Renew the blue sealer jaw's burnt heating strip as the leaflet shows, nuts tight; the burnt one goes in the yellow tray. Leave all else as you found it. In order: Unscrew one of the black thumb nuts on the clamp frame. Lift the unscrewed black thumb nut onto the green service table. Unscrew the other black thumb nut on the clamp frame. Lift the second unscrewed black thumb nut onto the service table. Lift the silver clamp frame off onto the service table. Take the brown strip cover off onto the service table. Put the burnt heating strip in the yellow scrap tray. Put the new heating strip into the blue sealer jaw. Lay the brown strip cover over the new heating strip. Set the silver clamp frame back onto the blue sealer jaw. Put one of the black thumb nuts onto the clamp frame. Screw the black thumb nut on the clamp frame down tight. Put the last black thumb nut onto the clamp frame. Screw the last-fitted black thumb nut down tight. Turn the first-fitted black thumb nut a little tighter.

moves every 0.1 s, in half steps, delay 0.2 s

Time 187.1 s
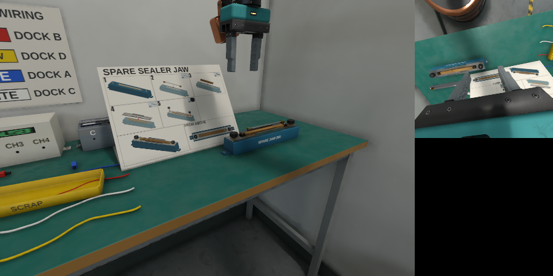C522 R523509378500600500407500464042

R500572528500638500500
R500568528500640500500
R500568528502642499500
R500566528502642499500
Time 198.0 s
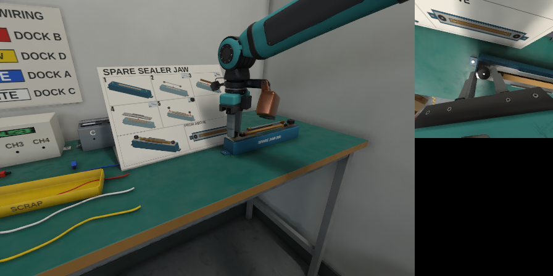C522 R522555394500600500556500583034

R502496499500440500500
R500498497500402500500
R500498497500370500500
R500498497500356500500
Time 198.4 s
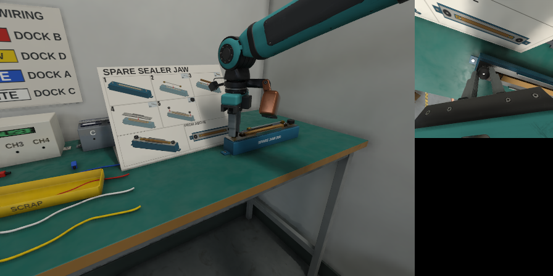C522 R522555394500600500534500594026

R500498497500352500500
R500496497500350500500
R500496497500350500500
R500496497500350500500
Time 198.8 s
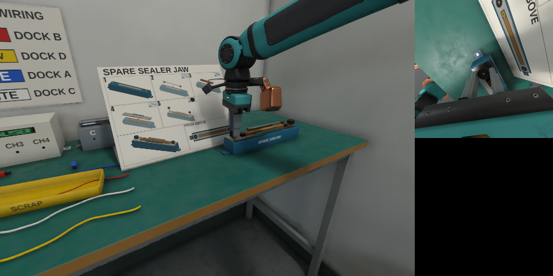C522 R522554394500600500458500591026

R500496497500350500500
R500498497500350500500
R500498497500350500500
R502496496500350500500
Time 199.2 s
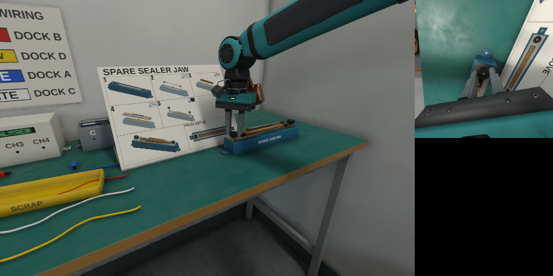C522 R522554394500600500405500532026

R502496496500350500500
R502496496502350499500
R502496496502348499500
R502498496502348499500
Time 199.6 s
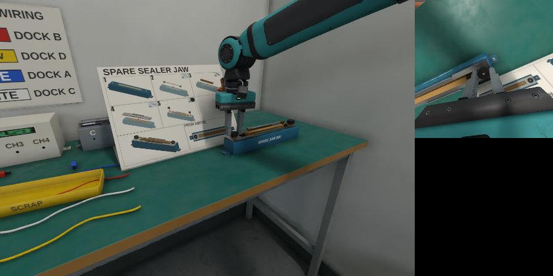C522 R521554394500600500412500453026

R502498496499350498500
R502496496499350498500
R502496496499350498500
R503496498500350500500
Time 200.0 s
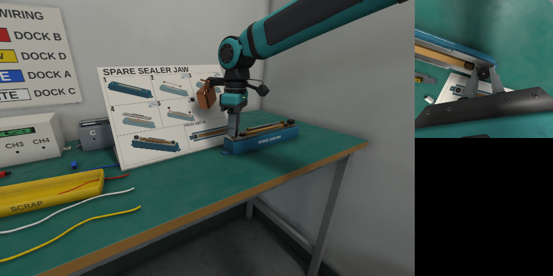C522 R521554394500600500474500404026

R503496498500350500500
R503498498500350500500
R503496498500350500500
R503496498500350500500
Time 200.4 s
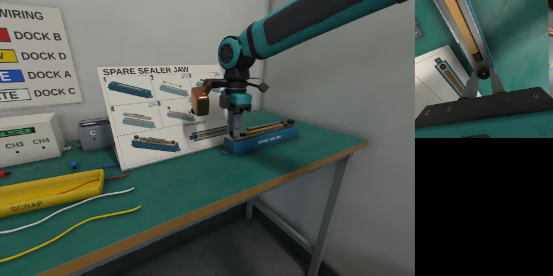C522 R521554394500600500552500414026

R502496499500350500500
R502496499500350500500
R502496499500350500500
R502498499500356500500
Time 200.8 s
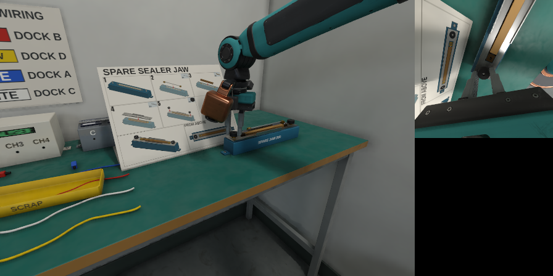C522 R521554394500600500598500479026

R502498499500394500500
hold
R502498499500476500500
hold
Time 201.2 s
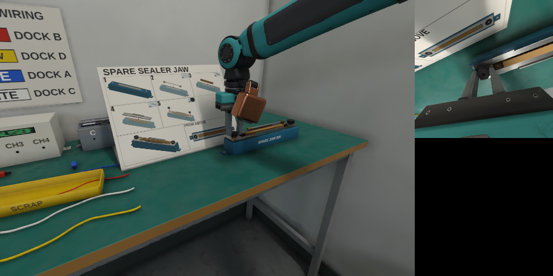C522 R522554394500600500591500541026

hold
hold
R502498499500508500510
R502498499500522500508
R502498499500560500500
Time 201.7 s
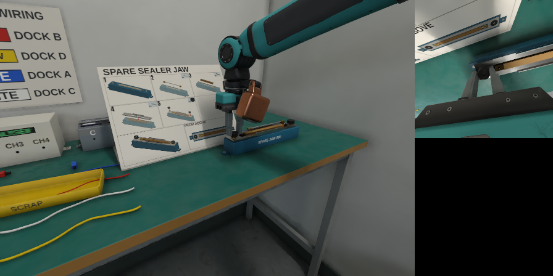C522 R522554394500600500590500544026

R502498499500598500500
R502496499500628500500
R502496499500642500500
R502496499500648500500
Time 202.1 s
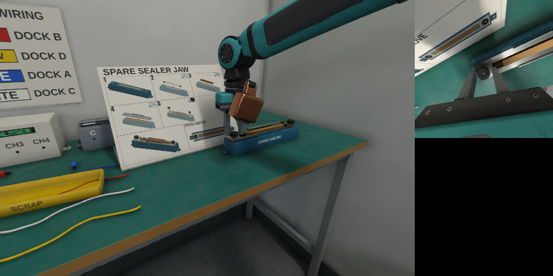C522 R522554394500600500600500503034

R502498499500650500500
R502498499501650502500
R502498499503650500500
R502498499503650500500
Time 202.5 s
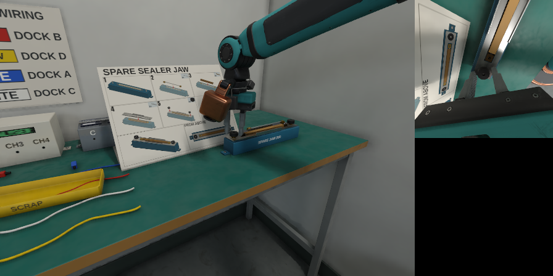C522 R522554394500600499578499438034

R500498497500650500500
R502498499500650500500
R502498499500650500500
R502498499501650502500
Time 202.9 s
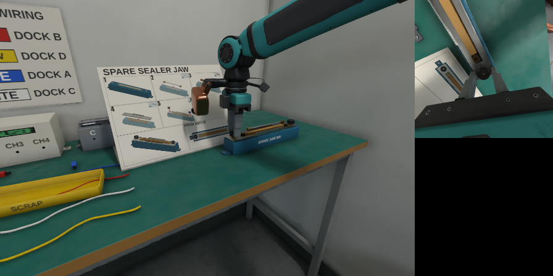C522 R522554394500600500508500400034

R502498499501650502500
R502498499501650502500
R502498499500650500500
R499498498500650500500
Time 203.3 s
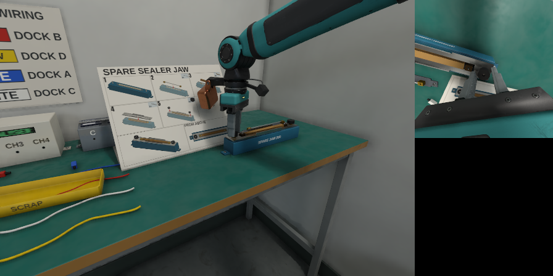C522 R522554394500600500433500425034

R499496498500650500500
R500496500502648499500
R502496499500648500500
R502498499500648500500
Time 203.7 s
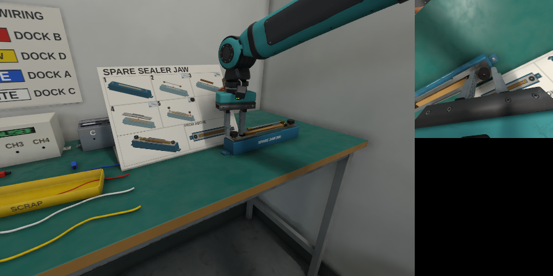C522 R521554394499600500400499497034

R502498499500650500500
R502498499499650498500
R502498499499650498500
R502498499500650500500
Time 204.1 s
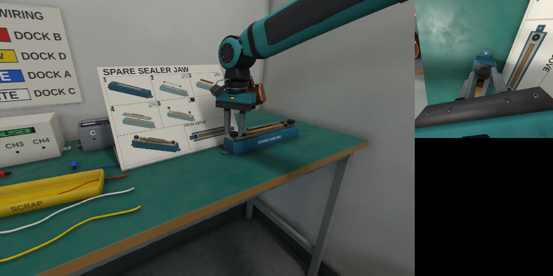C522 R522554394500600500429499570034

R502498499500650500500
R502498499500650500500
R502498499500642500500
R502498499500604500500
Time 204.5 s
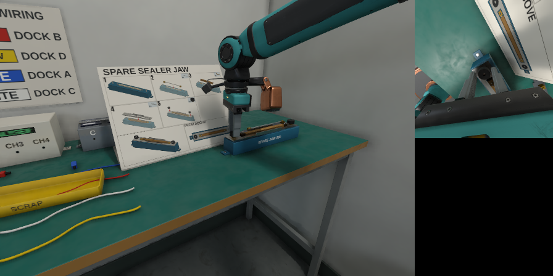C522 R522554394500600500502500600034

R502498499500560500500
hold
hold
hold
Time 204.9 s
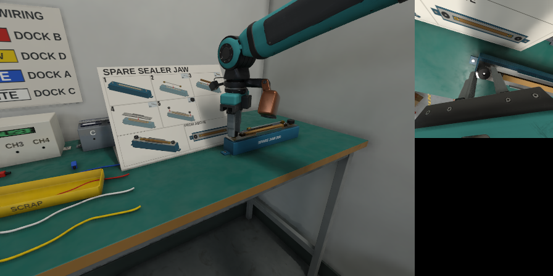C522 R522554394500600500555499584034

hold
R502498499500492500483
R502498499500478500500
R502498499500442500500
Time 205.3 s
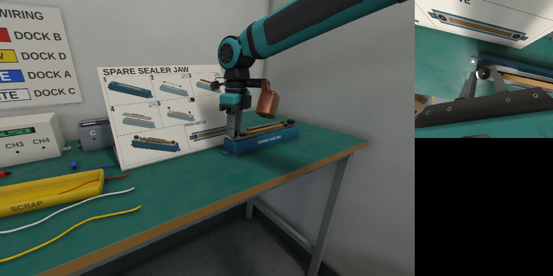C522 R522554394500600500555500584028

R500498497498402501500
R500498497498372501500
R500498497500356500500
R500498497500350500500
